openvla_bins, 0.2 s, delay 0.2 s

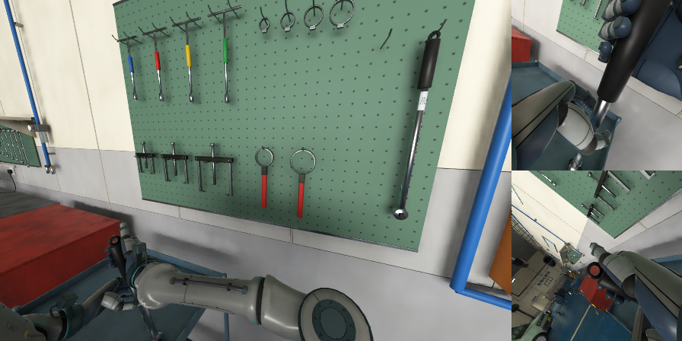R -408 209 440, -99 -3 -16, -15 -18 97, 0, tips 65 96 79, 21 44 88, 5 36 83, -11 35 79, -29 49 80. L -331 358 503, 81 34 47, 42 22 -88, 42, tips 15 -19 122, 21 -76 123, 4 -76 123, -13 -76 119, -27 -78 107. Camera 1460, 0 -98 -21

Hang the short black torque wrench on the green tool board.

138 124 138 123 138 140 0 128 128 128 128 128 128 128 128 128 128 127 127 128 128 128 131 131 133 131 134 116 115 128 128 128 128 128 128 128 128 128 128 128 128 128 128 128
